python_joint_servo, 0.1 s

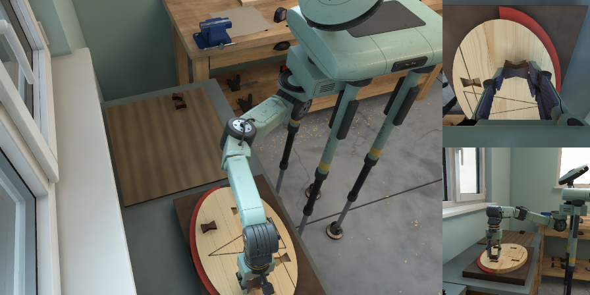R joints -29 107 -94 55 -74 96 -8, 581 550 105, 0 1 -100, 100 4 0, 45. Torso joints 562. Base. Camera 777 874 1097, -20 -62 -76, -96 29 1
arm.servo_j([-0.501, 1.863, -1.641, 0.965, -1.289, 1.675, -0.137])
arm.gripper.move(0.045)
torso.move(0.562)
base.move(0.000, 0.000, 0.000)

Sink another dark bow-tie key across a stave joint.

arm.servo_j([-0.492, 1.853, -1.645, 0.987, -1.294, 1.660, -0.127])
arm.gripper.move(0.035)
